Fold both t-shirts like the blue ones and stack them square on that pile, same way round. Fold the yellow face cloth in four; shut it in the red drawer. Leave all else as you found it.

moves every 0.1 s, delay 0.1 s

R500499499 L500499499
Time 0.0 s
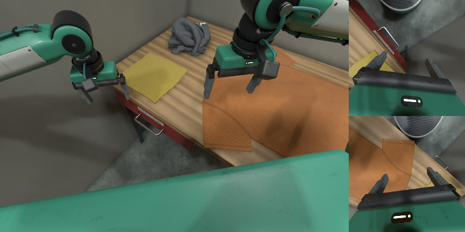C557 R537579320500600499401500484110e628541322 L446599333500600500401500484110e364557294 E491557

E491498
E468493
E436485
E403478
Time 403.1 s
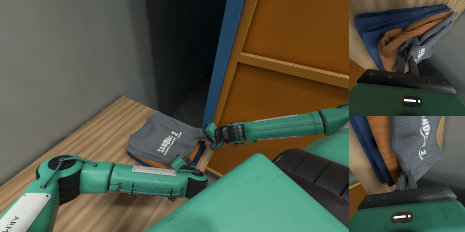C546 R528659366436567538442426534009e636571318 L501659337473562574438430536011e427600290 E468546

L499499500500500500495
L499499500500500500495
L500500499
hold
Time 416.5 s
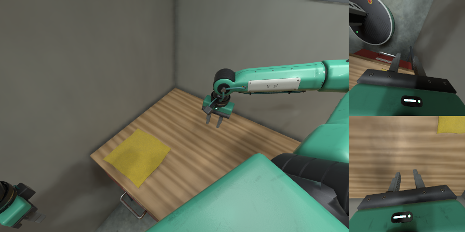C546 R543628362500600500412500547036e628549332 L400631277500600500411500546036e348581200 E468546

hold
hold
E511503
E536509
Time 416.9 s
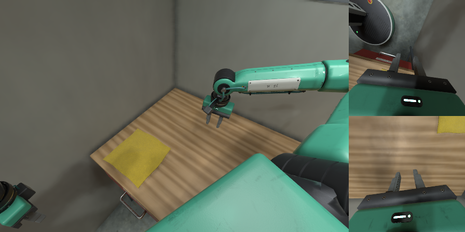C546 R543628362500600500412500547036e628549332 L400631277500600500411500546036e348581200 E469546

E567518
E592525
E601528
E588524
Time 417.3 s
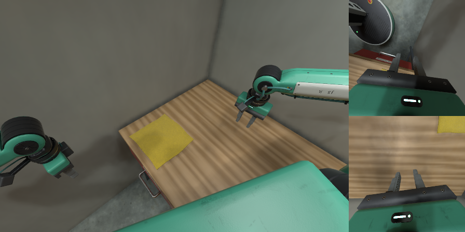C550 R579627345500600500429500570036e652548292 L417630306500600500428500570036e346580246 E485550

E558516
hold
hold
hold
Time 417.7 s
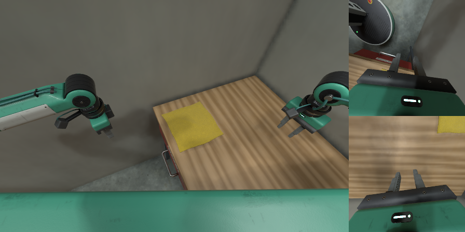C555 R605625323500600500449500586036e662546253 L439628325500600500448500586036e355579286 E500554

hold
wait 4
R501499499500501500500
R502500499
R503501498500502500500
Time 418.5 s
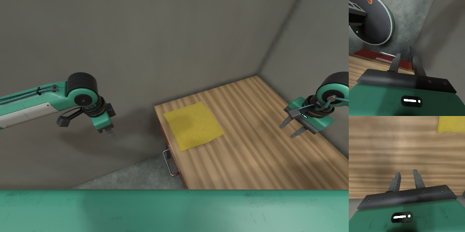C555 R606626323500600500450500587036e662547252 L439628326500600500449500586036e355579287 E500554

R504501498500503501500
R506501498500503501500e501501495
R506502498500504501500e501500495
R506502498501505501500e501503494
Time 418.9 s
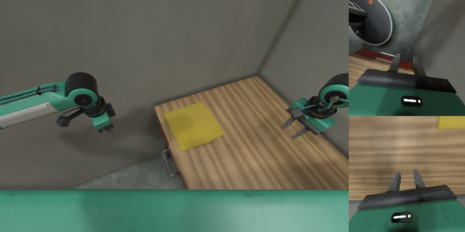C555 R608626322499600500455500589036e662548249 L439628326500600500449500586036e355579287 E500554

R507503497500505502500e501504492
R508505497500506502500e501504492
R507506498500506502500e501507493
R506506498500506503500e500509494
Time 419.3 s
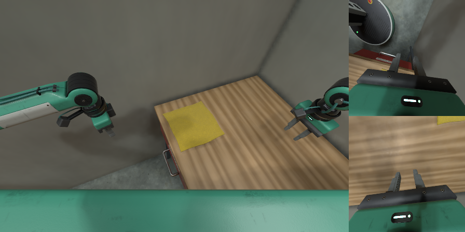C555 R611629322495600500463498593036e663552245 L439628326500600500449500586036e355579287 E500554

R505507497500507503500e501510494
R504509497500507503500e500510495
R502510498500506504500e500510494
R500511500500506505500e499508497
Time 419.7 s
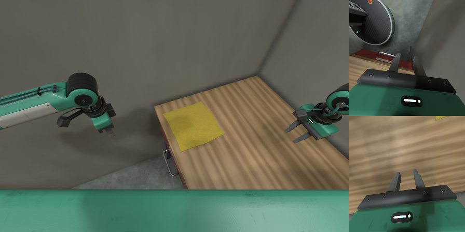C555 R613633321491600500471497596036e663557242 L439629326500600500449500586036e355579287 E500554

R498511501500506505500e499516498 Le500502500
R495513501499506505500e498522500
R490515503499506506500e498524502
R488516503499505506500e497526503
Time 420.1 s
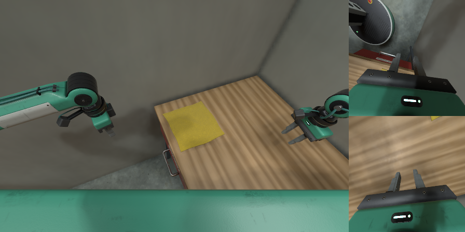C555 R612639323482598501482496598036e663566241 L439628326500600500449500586036e355579287 E500554

R485515504499504506500e496527505
R483515506499503506500e495526509
R480514509499502506500e495525511
R477513510499501505500e493525516
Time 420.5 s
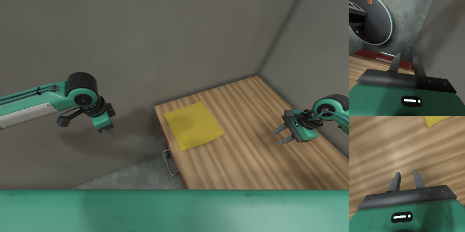C555 R604646326473596500487497599036e661577244 L439628326500600500449500586036e355579287 E500554

R474512511499501505500e492523519
R472511512499500505500e492520521
R471509514499499504500e492517524
R469508514500498504500e490516527
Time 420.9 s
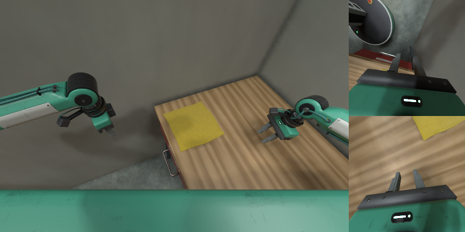C555 R593652331466594498487498599036e657585253 L439628326500600500449500586036e355579287 E500554

R469506515500497503500e490513528
R469505515499497502500e489510531
R470503515499496501500e488507533
R471501514500496500500e488503532
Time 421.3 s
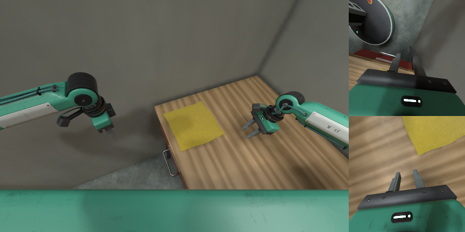C555 R581654337463593495483499599036e654589263 L439628326500600500449500586036e355579287 E500554

R472500514501496499500e488499533
R474499514501495498500e487496534
R477498514500495497500e487494533
R480497514501495496500e487491532
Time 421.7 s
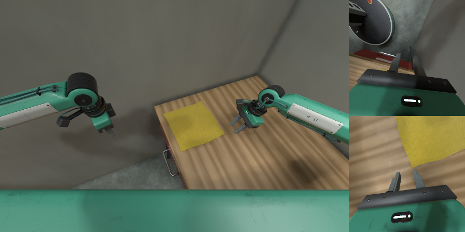C555 R568655345466594492475499597036e647588281 L439628325500600500449500586036e355579287 E500554

R483496513501495496500e487488531
R486495513501496495500e487486529
R488495513502496494500e487484528
R491494513502496494500e487483526
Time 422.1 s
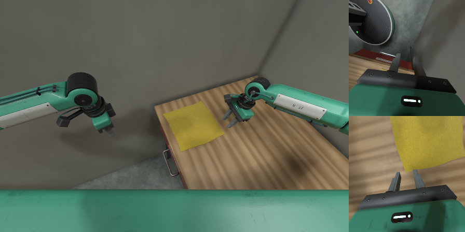C555 R561653351474596492469500595036e642582293 L439628325500600500449500586036e355579287 E500554

R494494513502497494500e488482523
R496493512502497494500e488480522
R498493511503497494500e488480520
R500493511503498494500e489482517
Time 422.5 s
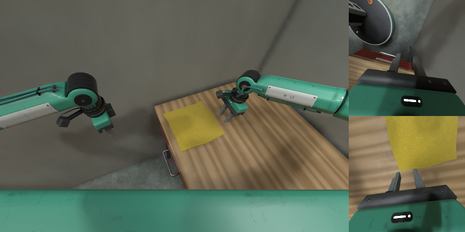C555 R559651356482598493464500593036e638575301 L439628325500600500449500586036e355579286 E500554

R501492511502498494500e489482516
R502492510502498494500e489482515
R503493510502499494500e491483512
R504493509502499495500e492485510
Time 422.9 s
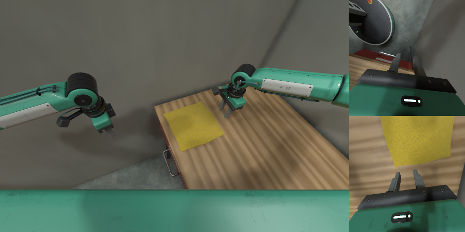C555 R560648361492600496462500592036e634567307 L439628325500600500449500586036e355579286 E500554

R504493507502499496500e492487509
R503494505502499496500e493491507
R503495505502500497500e494493506
R503497503501500498500e495495505
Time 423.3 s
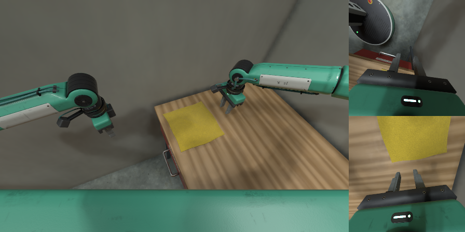C555 R562647365498600499461500592036e632562310 L439629325500600500449500586036e355580286 E500554

R502497501e497497503
R501497501501500499500e498497502
R500499499
hold
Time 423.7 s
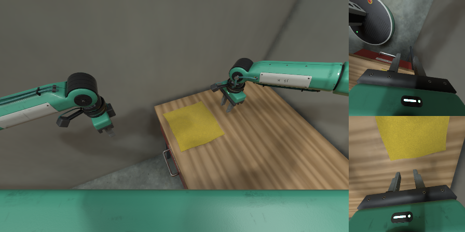C555 R562645366500600500461500592036e631559311 L439628325500600500449500586036e355579286 E500554

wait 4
R501500500
hold
hold
R499499500 L502500501
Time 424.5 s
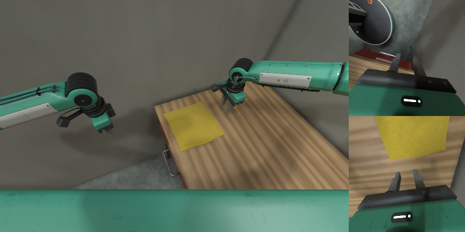C555 R562645366500600500461500592036e631559311 L439628325500600500449500586036e355579286 E500554

R498499501 L505501503
R496500503 L509502507500501500500
R495501506 L514504511500502500500
R493502508 L519506516500502500500
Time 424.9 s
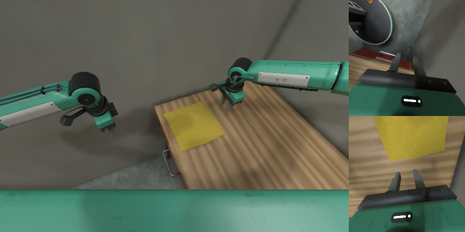C555 R561646367500600500461500592036e630559312 L441629327500600500449500586036e357580289 E500554

R491503510 L523508520500502500500
R489504512 L526511523501503500500
R488505514 L528513525501503500500
R487505514 L528514525500503500500
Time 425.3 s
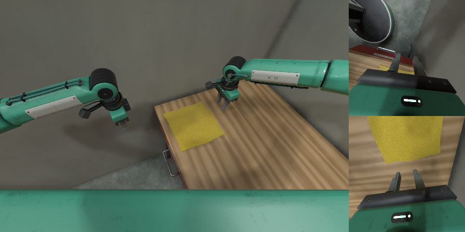C555 R557647372500600500461500592036e625560316 L451633336500600500452500588036e366585299 E500554

R486506514 L529515526500503500500e530508525
R485507515 L529516527501503500500
R485508516500500500500 L530518528
R484509518 L531521529501502499500
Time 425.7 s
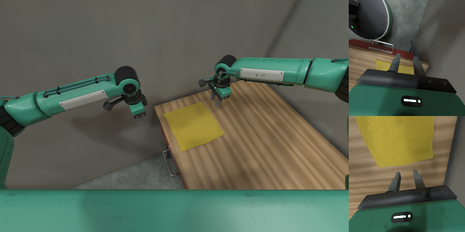C555 R550651380500600500461500592036e614564323 L465641350499600499457500590036e383591312 E500554

R484511518 L530523530
R483512517 L529523529501502500500
R483512517 L528523528501502500500
R485513515 L525523525
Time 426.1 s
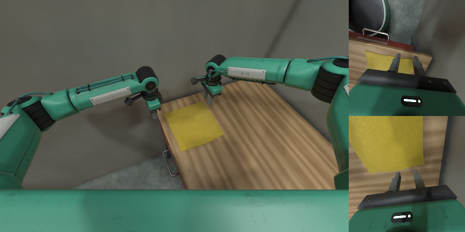C555 R543656388500600499461501592036e603569327 L478652363500600500459500591036e399595319 E500554

R486513512 L520522521501501500500
R488512509 L515520516501501500500
R490511507 L512517513
R492509505 L508513509
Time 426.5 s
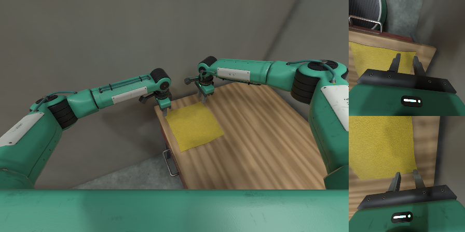C555 R538663393500600499461501592036e595573330 L486662372499600500461500592036e410599322 E500554

R494506503 L506509506
R497504501 L503505503
R498502500 L502502502
hold
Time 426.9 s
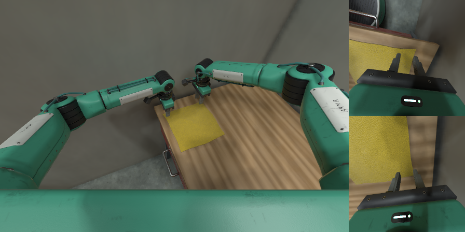C555 R535666395500600500461500592036e592575330 L489666375500600500461500592036e413600322 E500554

L500500499
R500499499
hold
hold
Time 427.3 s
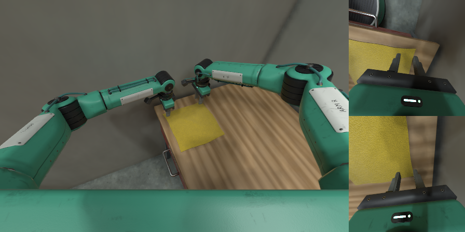C555 R535666395500600500461500592036e592575330 L489666375500600500461500592036e413600322 E500554

R501501501499500500500 L500501501499500499500
R504505503 L500505504
R506509506499500500500 L501509507499500499500
R508511507498500499500 L502512508498500499500
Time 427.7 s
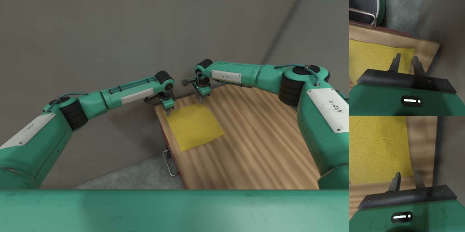C555 R537668397500600498461502592036e590577331 L489668377501600499461502592036e415601322 E500554

R506512506497500499500 L501512507497500499500
R503512505497500499500 L500512506497500499500
R502510503 L500510504
R500509500 L499509501
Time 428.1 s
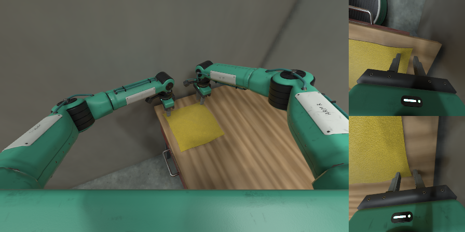C555 R539674400501600494461506592036e584581331 L490674380502600494461506592036e420603322 E500554

R500507499 L499506500
R499503499 L500503499
R499501499 L500501499e502498501
hold
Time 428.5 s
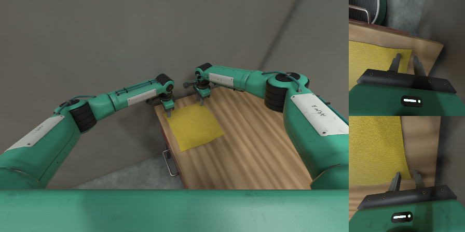C555 R539676400502600495461506592036e583583331 L489676380502600495461506592036e420603322 E500554

R500499499
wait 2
R500500499 L499500499
R500501499501500499500 L499501499500501499500
R500501498 L500501499
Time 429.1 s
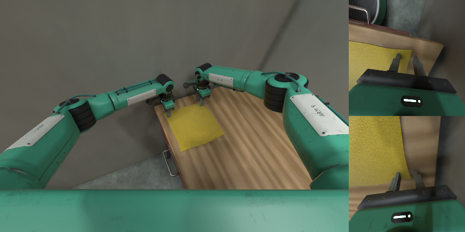C555 R539677400502600495461505592036e583583331 L489677381503600495461506592036e420603322 E500554

R500501498 L500501499500500500500
R500502498
R500502498500500500496 L500501499500500500496
L500501498
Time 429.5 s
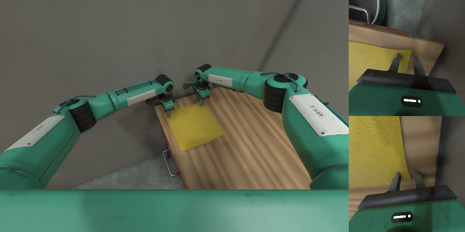C555 R539677400503600495461505592035e583583331 L489677381503600495461506592035e420603323 E500554

R501501497500500500496 L500501497500500500495
R501502496 L501502497
R502502496500500500496 L501501496500500500496
R502501496 L501501495
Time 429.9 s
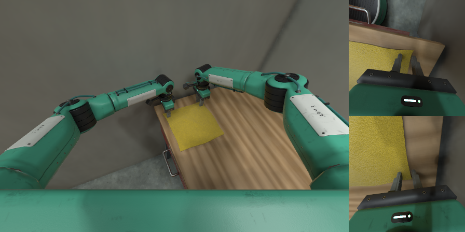C555 R539678400503600495461506592024e583583331 L490677380503600494461506592024e420603323 E500554

R501502496500500500496 L501502496500500501496
R501502496
R502501496500500500495 L501501496500500500494
R502501496
